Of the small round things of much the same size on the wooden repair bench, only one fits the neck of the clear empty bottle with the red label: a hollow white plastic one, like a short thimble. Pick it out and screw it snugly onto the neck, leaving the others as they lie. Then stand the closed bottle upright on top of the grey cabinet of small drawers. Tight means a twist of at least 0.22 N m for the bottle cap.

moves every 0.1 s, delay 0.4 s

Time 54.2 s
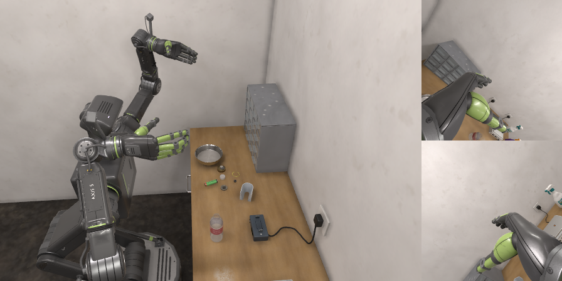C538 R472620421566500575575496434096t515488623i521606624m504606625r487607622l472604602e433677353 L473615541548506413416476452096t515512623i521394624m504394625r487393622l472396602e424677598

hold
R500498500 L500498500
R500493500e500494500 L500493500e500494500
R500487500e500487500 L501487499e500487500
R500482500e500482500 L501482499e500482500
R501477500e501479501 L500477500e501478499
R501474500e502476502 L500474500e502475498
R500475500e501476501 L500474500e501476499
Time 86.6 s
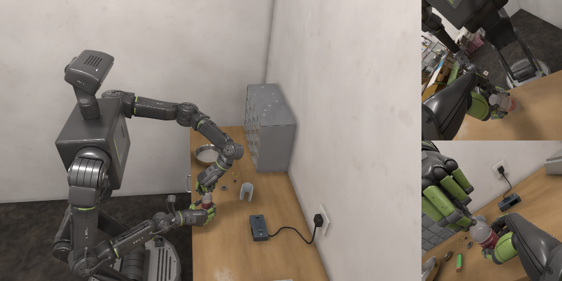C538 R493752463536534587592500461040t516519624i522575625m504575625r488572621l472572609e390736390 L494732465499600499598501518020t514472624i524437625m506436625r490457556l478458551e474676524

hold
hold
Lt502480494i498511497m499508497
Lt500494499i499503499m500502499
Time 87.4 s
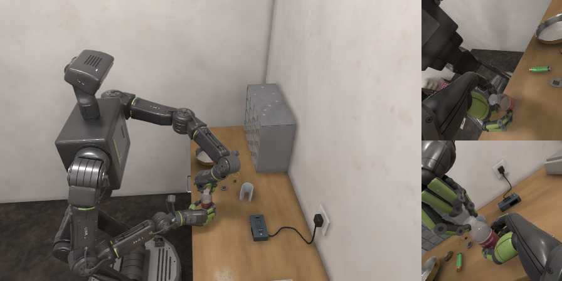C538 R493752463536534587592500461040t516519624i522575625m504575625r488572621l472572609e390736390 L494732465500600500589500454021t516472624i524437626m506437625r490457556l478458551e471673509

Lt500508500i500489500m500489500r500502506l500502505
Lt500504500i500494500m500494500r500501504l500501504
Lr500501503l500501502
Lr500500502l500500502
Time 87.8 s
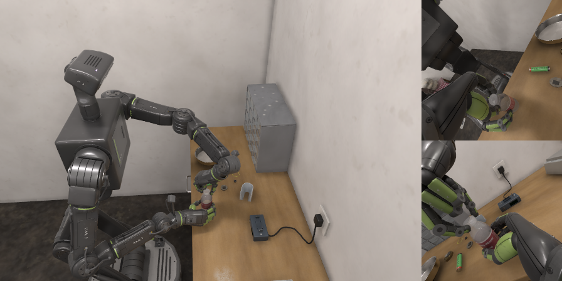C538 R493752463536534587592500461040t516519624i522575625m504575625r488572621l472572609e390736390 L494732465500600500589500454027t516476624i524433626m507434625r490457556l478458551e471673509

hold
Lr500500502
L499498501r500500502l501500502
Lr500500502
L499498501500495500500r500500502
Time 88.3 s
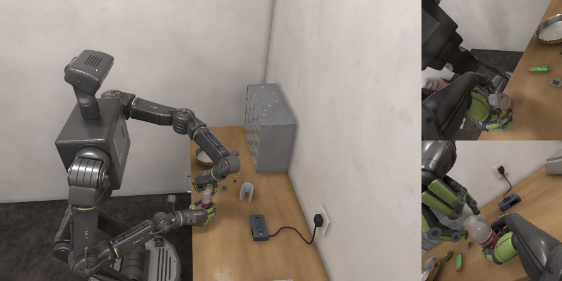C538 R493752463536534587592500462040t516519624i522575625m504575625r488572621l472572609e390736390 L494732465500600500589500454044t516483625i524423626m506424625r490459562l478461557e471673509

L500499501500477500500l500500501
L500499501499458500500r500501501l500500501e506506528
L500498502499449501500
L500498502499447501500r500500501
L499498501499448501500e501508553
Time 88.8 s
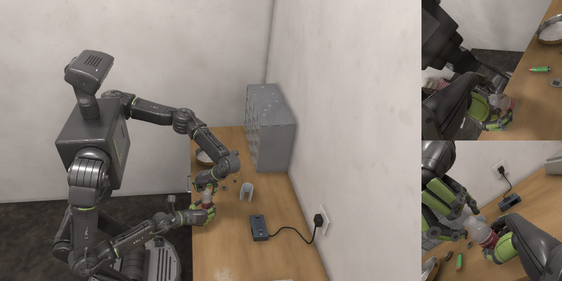C538 R493752463536534587592500462040t516519624i522575625m504575625r488572621l472572609e390736390 L494732465500600500590500456044t516483625i524424626m506424625r490459565l479461558e472673509

L499498501500448501500
L499498501500448501500e494502554
L499498501499448500500
L499498501499449500500
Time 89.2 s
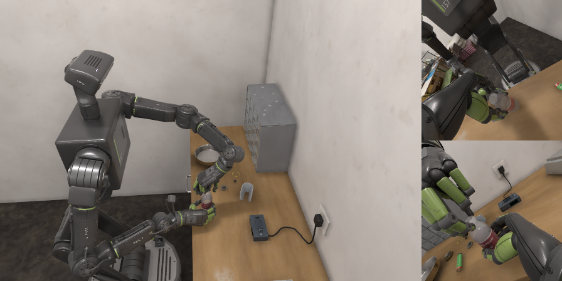C538 R493752463536534587592500462040t516519624i522575625m504575625r488572621l472572609e390736390 L495732465500600500595500532044t516483625i524424626m506424625r490460566l479461559e474677531

L499498501498451500500e490487540
L499498501498456500500
L498498500499462500500e496476518
L497499500499465501500e497485511
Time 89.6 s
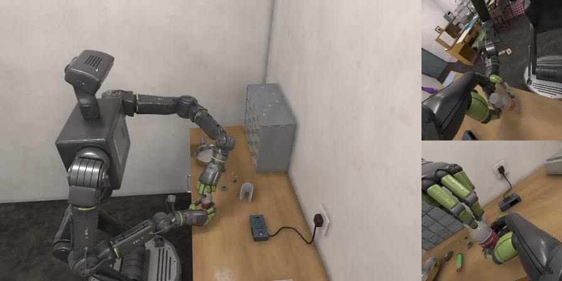C538 R493752463536534587592500462040t516519624i522575625m504575625r488572621l472572609e390736390 L494732465500600501546499589044t516483625i524424626m506424625r490460566l479461559e471677552

L497499500500466501500e496506508
L498500501500465501500e495527503
L500500500500462501500e494542497
L500500501500456500500e496542487
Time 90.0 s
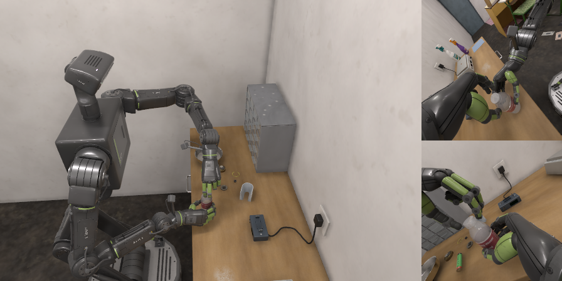C538 R493752463536534587592500462040t515519624i522575625m504575625r488572621l472572609e390736390 L494732466500600500491500600044t516483625i524424626m506424625r490460566l479461559e469670560

L500499501500455500500
L500498500500471499500
hold
hold
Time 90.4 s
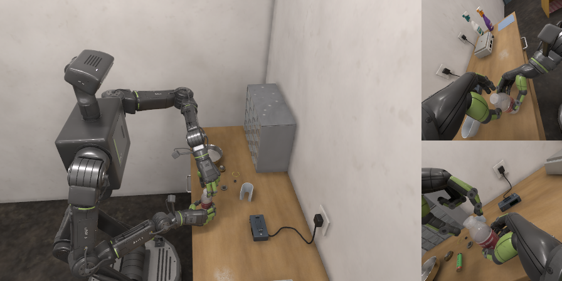C538 R493752463536534587592500462040t515519624i522575625m504575625r488572621l472572609e390736390 L494732466499600500442499582044t516483625i524424626m506424625r490460566l479461559e467679561

hold
L499499501500500500500
Lt499499500i499503500m500501500
L500499500t499488500i499513500m500512500
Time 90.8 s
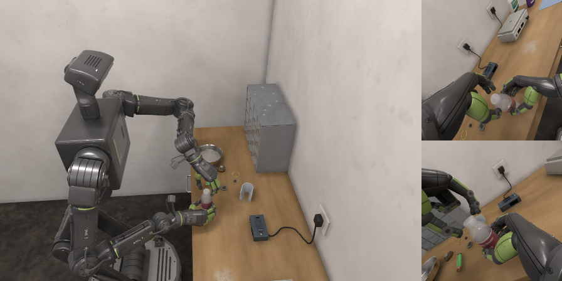C538 R493752463536534587592500462040t515519624i522575625m504575625r488572621l472572609e390736390 L494732465500600500414501550044t516483625i524424626m506424625r490460566l479461559e467687556

L500500499i500513500
L500500498t500488500i500512499m500512500
L499500499t501500500m500505500
Lt501498499i500503499m500500499
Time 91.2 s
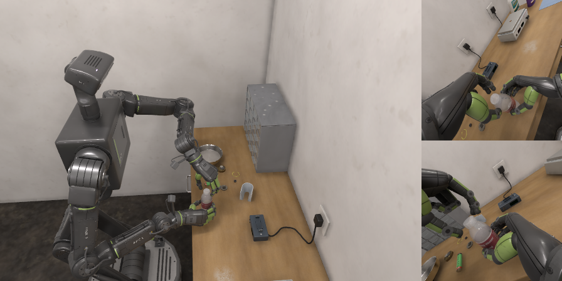C538 R493752463536534587592500462040t515519624i522575625m504575625r488572621l472572609e390736390 L494732466500600500414500550042t515482625i524425626m506425625r490460566l479461559e467687556

Lt502485496i499508498m500504498r500500498l500500499
Lt503472490i498513495m499510495r500500497l500500497
Lt504466487i497517494m499513494l501500497
Lr500500497
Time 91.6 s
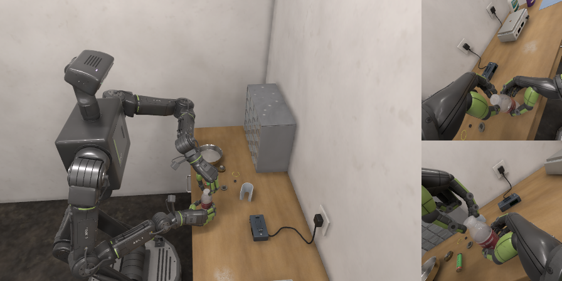C538 R493752463536534587592500461040t515519624i522574625m504575625r488572621l472572609e390736390 L495732465500600500414500550023t514475625i524436626m506437625r490460566l479461559e467687555

Li497519494m500512495r500500497l501499498
Lt505470489i497518494l500500498
Lt502485496i498509498m500506498r500500499l500500499
Lt500500499i500499500m499500500r500500502l500501501
Lt500502500i500497500m499498500r500500502
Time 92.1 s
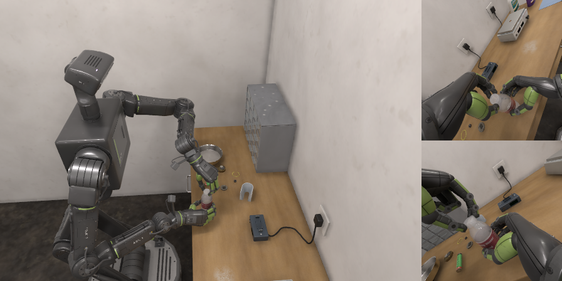C538 R493752463536534587592500461040t516519624i522575625m504575625r488572621l472572609e390736390 L495732465500600500414500550019t514471624i524436626m506439624r490460563l479461557e467687555

Lt500504500i500495500m500496500
Lt501505500i500493499m500493500r500500501l500500502
Li500495499m501493500r500500502
Lt501502500
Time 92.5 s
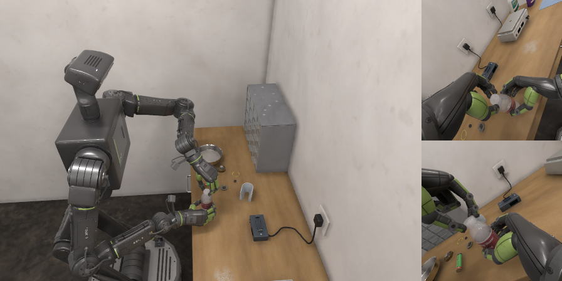C538 R493752463536534587592500461040t515519624i522575625m504575625r488572621l472572609e390736390 L495732465500600500414500550022t513473624i524435626m506438624r491460562l479461556e467687555

Lt501500500m500498501r500500502l500500502
Lt501499500i499500500m500499501
hold
hold
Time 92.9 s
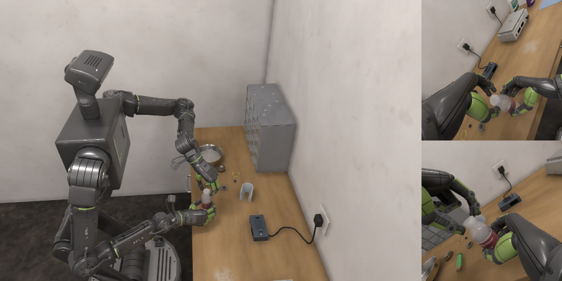C538 R493752463536534587592500462040t515519624i522574625m504575625r488572621l472572609e390736390 L495732465500600500414500550033t514478624i524429625m506431624r491460564l479461558e467687555

L499499500t500494500i500506500m500507500
L498499499t500489500i500511500m500510500
Lt500498500i500501500m500501499
Lt501491497i500501499m500501498r499500499l500500499
L499499500t503479493i499505497m500506496r500500497l501500497
Lt504471489i498511496m499512495r500500497
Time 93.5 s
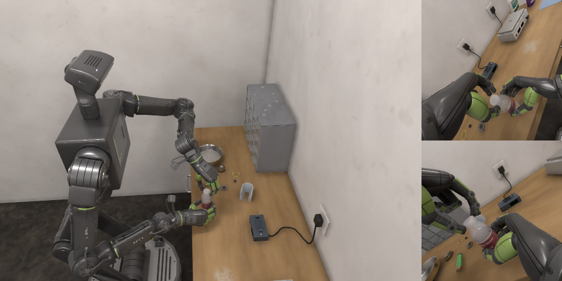C538 R493752463536534587592500462040t515519624i522575625m504575625r488572621l472572609e390736390 L495732465500600500414500550029t515476624i523432625m506432625r491460566l479461559e467687555

Rt499530491i498483496r501495499 L499498500500500500500t503474490i498511496r500500497
Lt504473490i498514496m499514495r500500497l501499498
Li499515496l501500498
Lr500500497l500500498
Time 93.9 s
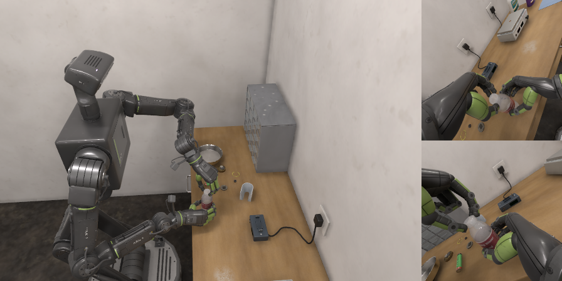C538 R494752463536534587592500461040t516520624i522575625m504575625r488572621l472572609e390736390 L494732465500600500414500550021t515470623i523434624m506435624r490460563l479461557e467687555

Lt504472489r500500497l500500498
hold
L499499500500510500500m500512495r500499498l500499498
L499499500500529500500
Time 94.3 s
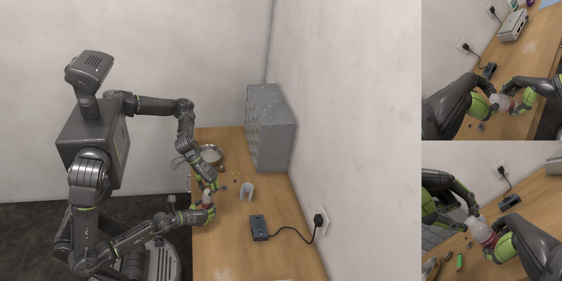C538 R493752463536534587592500461040t516520624i520575625m504575625r488572621l472572609e390736390 L494732465500600500414500550020t515470623i523434625m505436624r491460561l480461555e467687555

L500499501500541500500
L500499501500543500500t503472489r499499499l500499499
L500498500499541499500e502483505
L500498500499539499500
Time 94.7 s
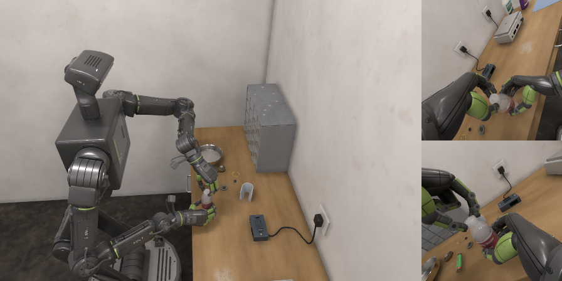C538 R493752463536534587592500461040t516520624i520575625m504575625r488572621l472572609e390736390 L494732464500600500420500560020t515470623i524435625m505437624r491460558l479460553e467687555

R499500501 L500498500499539499500t498472489m500510496r500499499l500499499
L499498499500542499500
L498499499500544499500t493473489i498517495r500498499
L497499499499532500500
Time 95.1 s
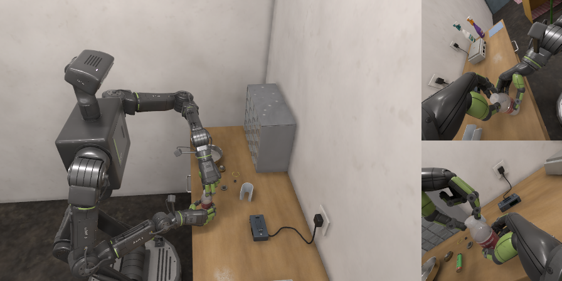C538 R493752463536534587592500461040t516519624i520575625m504575625r488572621l472572609e390736390 L494732465500600501469499595019t519470624i524434625m505438624r490459557l478459552e467680561

L497498500499515500500t488474489i498518494m501507496
Rt498531490i500485497 Lt486475489
Lt485475489
Lt490477491i498517495m501506497
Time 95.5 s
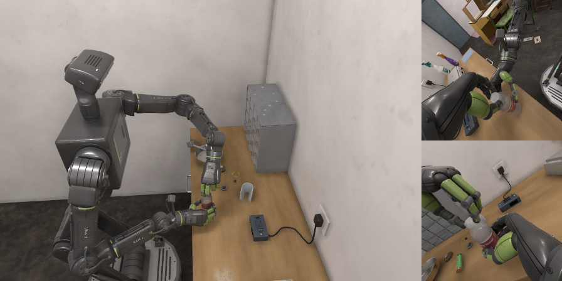C538 R493752463537534586592500461040t516519624i520574625m504574625r488572621l472572609e390736390 L495732464500600500528500596017t525468623i524432625m505440624r490457556l478458551e469681554

Lt495490497i499508498m501503498
Lt500501500i500499500m500499500
Lt499503500i500497500m500497500
Lt498504500i500496500m499495500
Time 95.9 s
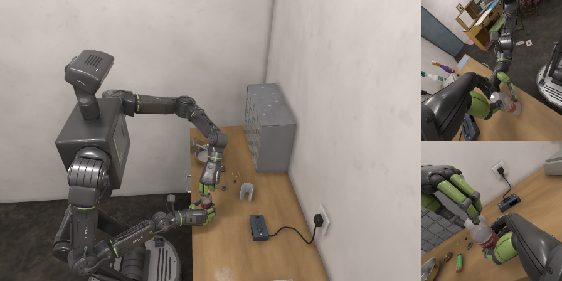C538 R493752463537534586592500461040t515519624i520574625m504574625r488571621l472572609e389736391 L494732464500600499533500594017t526468623i524432625m505440624r490457556l478458551e469682552

Lt494513501i500489500m500484501r500501502l500501501
Lt490515501i500492500m501482501r500502506l501502505
Lt490511501i500497500m502488501r500501504l500502504
Lt493504501m501496501r500503504l501502504
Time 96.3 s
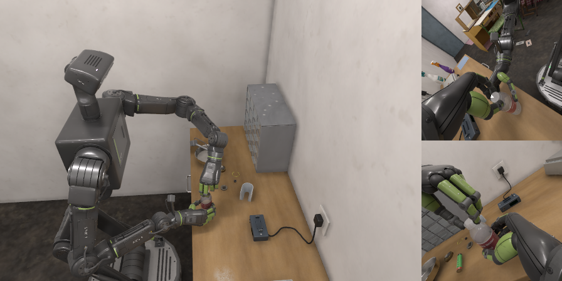C538 R493752463537534587592500461040t514519624i520574625m504574625r488572621l472572609e390736390 L494732464500600500534500594023t527471623i524429626m505438624r490457556l478458551e469682552

Lm501501501r500502504l500501504
Lt499498500l501501504
Ll500500503
Lr500500502
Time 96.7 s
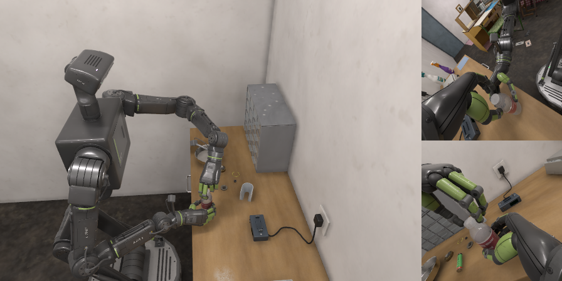C538 R493752463536534587592500461040t515519624i520574625m504574625r488572621l472572609e390736390 L494732464500600499534500594048t517485624i524422626m506422625r490458560l478460555e469682552

hold
Lr500499501
L499499500500500498500r500499501
L499499501499500495500
L498498501497500492500
L497499502496500490500
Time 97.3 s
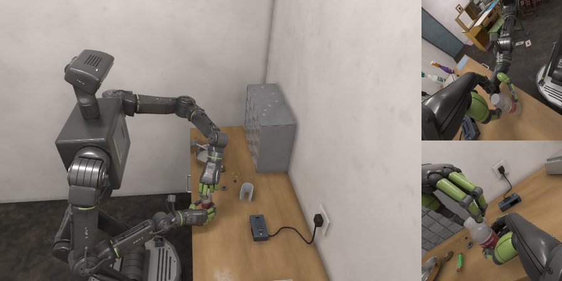C538 R493752463536534587592500462040t515519624i520574625m504574625r488572621l472572609e390735390 L494732464500600500534500594045t516483624i524423626m506423626r490461565l478461559e469682552

L497499502496500488500
L497500502495500486500
L496500501495500486500
L496500501496500487500e494500514
